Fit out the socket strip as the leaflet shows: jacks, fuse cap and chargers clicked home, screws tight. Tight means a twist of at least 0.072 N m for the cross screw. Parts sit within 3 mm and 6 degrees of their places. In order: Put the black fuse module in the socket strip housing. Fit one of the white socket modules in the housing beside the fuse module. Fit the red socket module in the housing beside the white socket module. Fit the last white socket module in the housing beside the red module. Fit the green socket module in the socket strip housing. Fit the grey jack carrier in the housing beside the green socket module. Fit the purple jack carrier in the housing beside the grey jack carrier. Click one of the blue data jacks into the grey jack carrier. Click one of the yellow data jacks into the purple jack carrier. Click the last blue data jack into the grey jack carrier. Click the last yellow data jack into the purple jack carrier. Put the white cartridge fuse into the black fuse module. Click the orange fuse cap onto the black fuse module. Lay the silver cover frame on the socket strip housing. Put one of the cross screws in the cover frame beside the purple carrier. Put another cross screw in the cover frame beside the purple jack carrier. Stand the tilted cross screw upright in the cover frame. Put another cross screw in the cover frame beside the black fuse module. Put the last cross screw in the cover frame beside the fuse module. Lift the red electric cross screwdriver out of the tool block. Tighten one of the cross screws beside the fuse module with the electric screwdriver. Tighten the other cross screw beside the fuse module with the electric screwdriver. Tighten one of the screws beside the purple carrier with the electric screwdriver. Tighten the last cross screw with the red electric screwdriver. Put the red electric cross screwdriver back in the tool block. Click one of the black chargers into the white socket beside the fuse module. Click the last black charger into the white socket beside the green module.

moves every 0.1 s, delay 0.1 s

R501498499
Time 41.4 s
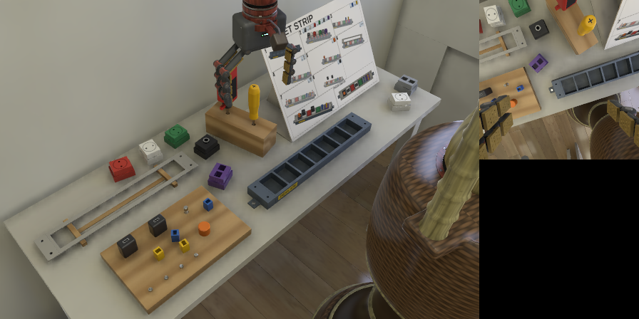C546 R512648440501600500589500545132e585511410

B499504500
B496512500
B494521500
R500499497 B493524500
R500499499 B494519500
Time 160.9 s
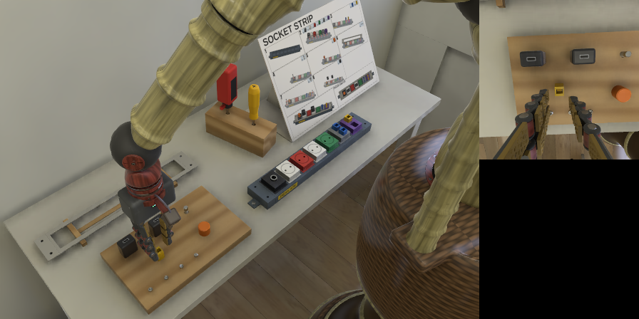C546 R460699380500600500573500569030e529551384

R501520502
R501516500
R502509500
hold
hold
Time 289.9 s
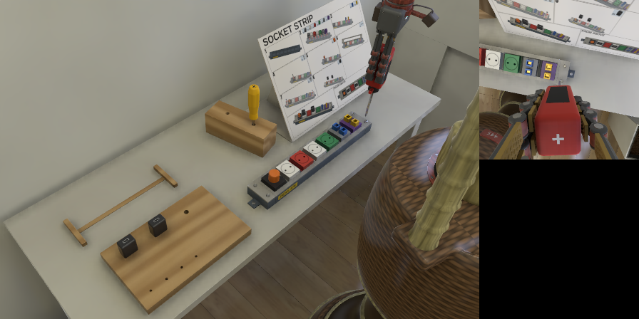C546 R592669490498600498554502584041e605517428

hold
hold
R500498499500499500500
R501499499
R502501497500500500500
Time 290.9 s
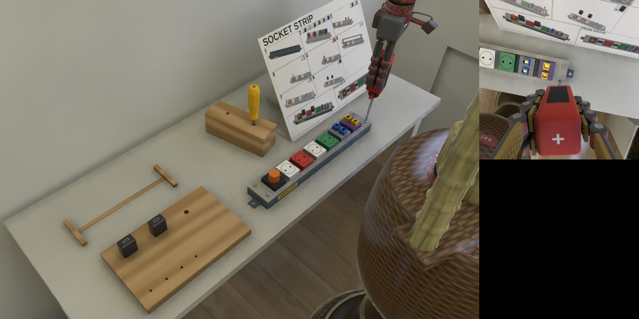C546 R592673490499600499553501585041e605519430

R500504499
R500504499500501500500
R501503499
R501503498
hold
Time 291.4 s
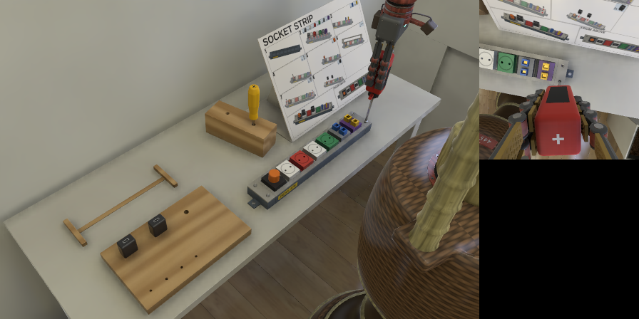C546 R592673490499600499554501584041e605519431

hold
hold
hold
hold
hold
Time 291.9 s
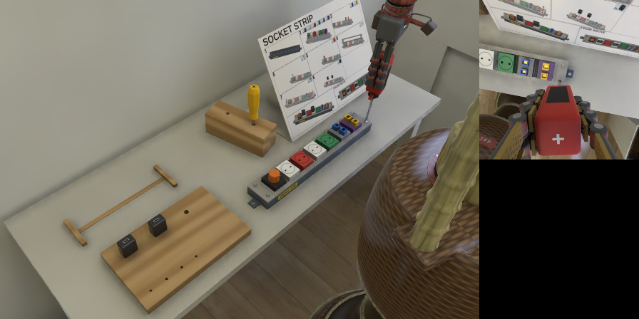C546 R592673490499600499554501584041e605519431

hold
hold
hold
R501503499
R501503499500501500500
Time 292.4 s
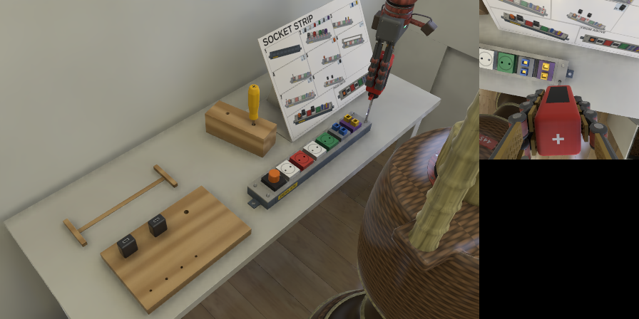C546 R592673490499600499554501584041e605519431

hold
hold
hold
hold
hold
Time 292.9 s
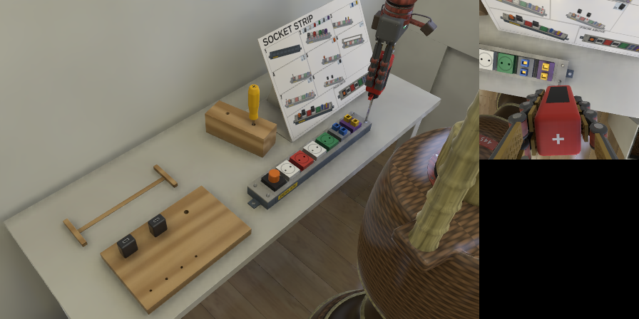C546 R592673490499600499555502584041e605519431

hold
hold
hold
hold
R501503498
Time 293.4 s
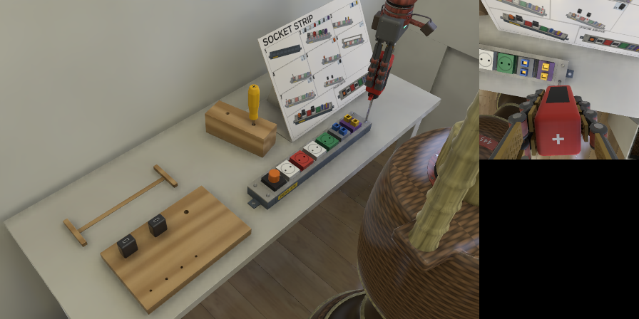C546 R592673490499600499555501584041e605519431

hold
R501503498500501500500
hold
hold
hold
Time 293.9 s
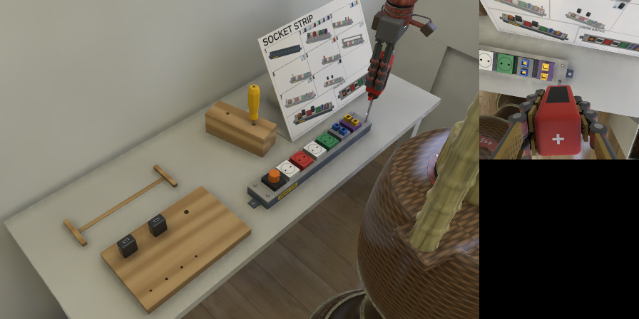C546 R592673490499600499556501583041e605519431

hold
hold
hold
hold
hold
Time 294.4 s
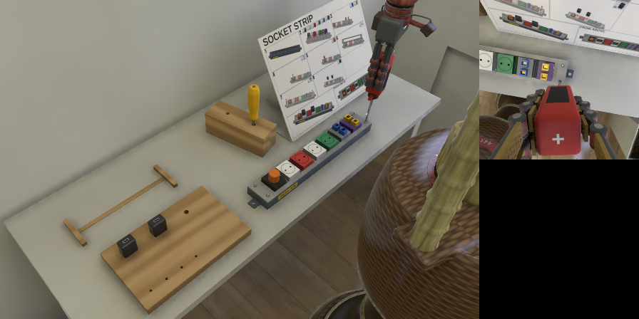C546 R592673490499600499556501583041e605519431

hold
R501503499
hold
hold
R501502498500501500500
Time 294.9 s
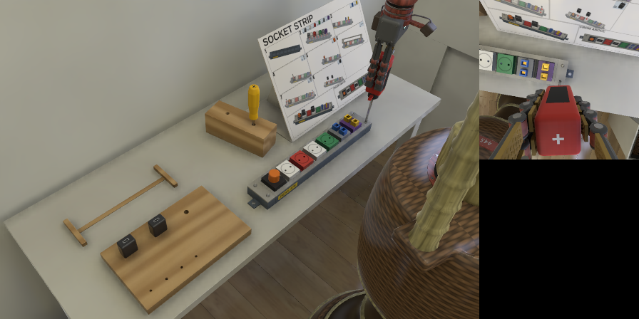C546 R592674490499600499556502583041e605519432

hold
R501502498
hold
hold
hold
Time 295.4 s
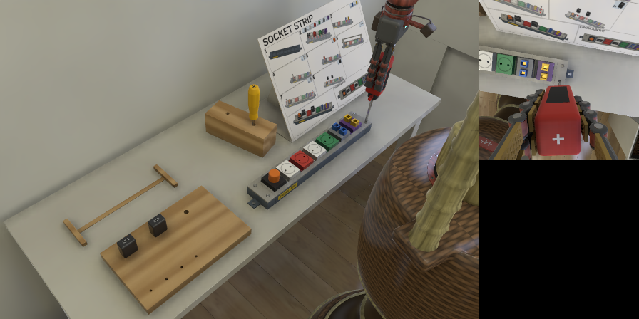C546 R592674490499600499556501583041e605519431

R500503498
hold
R501498499500500500500
hold
hold
